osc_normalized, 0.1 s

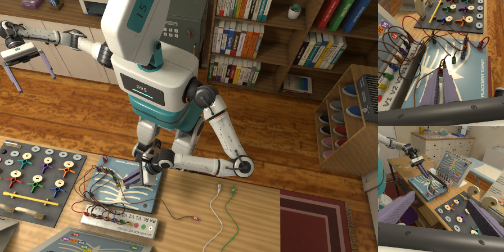R 309 -431 353, 42 79 -44, 88 -47 0, 128. L 432 64 96, 43 -57 -70, -79 -61 0, 11. Base. Camera 639 459 1145, -48 -24 -84, -47 88 2

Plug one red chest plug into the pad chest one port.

[0.000, 0.000, 0.000, 0.000, 0.000, 0.000, -1.00, 0.000, 0.000, 0.000, 0.000, 0.000, 0.000, 1.00, 0.000, 0.000, 0.000]
